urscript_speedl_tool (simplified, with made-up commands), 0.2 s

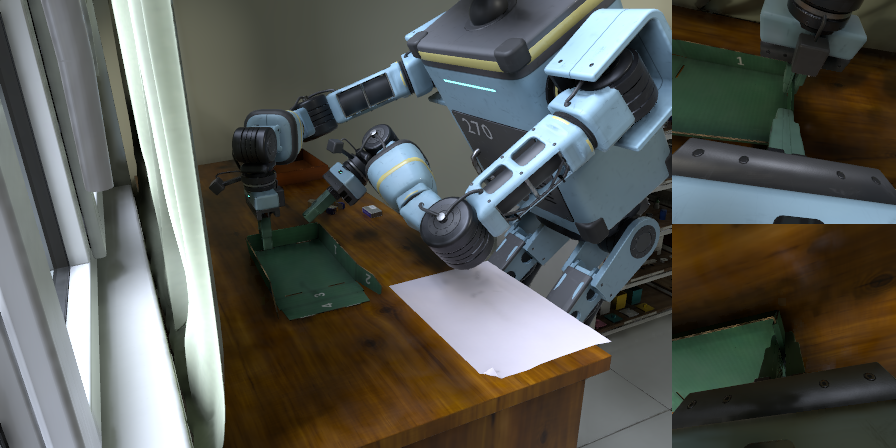R -175 474 1068, 0 100 0, -34 0 94, 6. L -81 426 1086, -77 59 -24, -28 1 96, 0. Base. Camera 492, -2 38 92, 100 6 0

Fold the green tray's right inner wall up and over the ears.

right: speedl(in_tool([0.000, 0.000, 0.000, 0.00, 0.00, 0.00]), a=5)
right: rq_move(238)
left: speedl(in_tool([-0.053, 0.027, 0.032, 0.14, 0.03, -0.14]), a=5)
left: rq_move(255)
set_base([0.000, 0.000, 0.00])
